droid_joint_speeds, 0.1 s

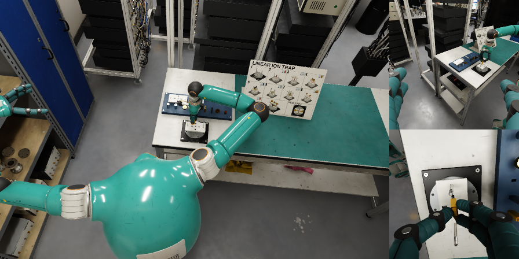R joints 75 88 -62 120 -83 86 -105, 384 -320 118, 0 0 -100, 90 -43 0, 2, tips 0 -10 145, 12 11 147, -12 9 146. L joints 49 70 23 93 -57 93 -113, 419 318 450, 35 -87 -34, -92 -38 2, 126, tips 0 75 145, 12 -74 147, -12 -74 147. Torso joints 477. Base. Camera -393 -2 1272, 51 -22 -83, -32 -95 5

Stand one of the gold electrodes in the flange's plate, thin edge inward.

[-0.07, 0.04, 0.00, 0.06, -0.01, -0.09, -0.17, 1.00, 0.000, 0.000, 0.000, 0.000, 0.000, 0.000, 0.000, 0.000, 0.000, -0.01, 0.00, 0.01, 0.01, 0.00, 0.00, 0.00, 0.00, 0.000, 0.000, 0.000, 0.000, 0.000, 0.000, 0.000, 0.000, 0.000, 0.000, 0.000, 0.000, 0.00]
